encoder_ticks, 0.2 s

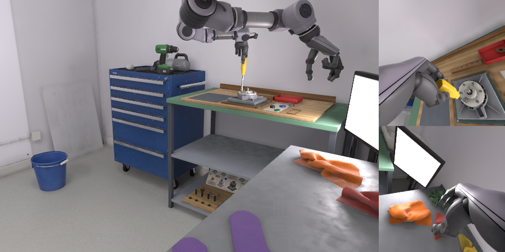R joints -21 28 114 11 -56 26, 380 -401 1121, 0 0 -100, 98 -17 0, 53, tips 15 13 124, 24 81 125, 5 81 126, -11 40 66, -27 38 59. L joints -9 7 102 -29 -79 70, 385 409 1108, 0 3 -100, -41 -91 -3, 19, tips 15 -28 124, 22 -63 126, 5 -60 125, -12 -43 56, -28 -40 51. Torso joints 795. Base. Camera -215 -1330 1243, 15 95 -29, 99 -15 1
1805,2368,3351,2173,1406,2343,53,15,13,124,24,81,125,5,81,126,-11,40,66,-27,38,59,1949,2132,3207,1718,1151,2840,19,15,-28,124,22,-63,126,5,-60,125,-12,-43,56,-28,-40,51,795,0,0,2048

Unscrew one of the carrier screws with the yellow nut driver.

1805,2366,3350,2170,1406,2342,53,15,12,124,24,81,125,5,81,126,-11,40,66,-27,38,59,1855,2240,3286,1919,1340,2580,4,20,-65,108,20,-37,114,5,-44,117,-12,-42,56,-27,-40,51,795,0,0,2048
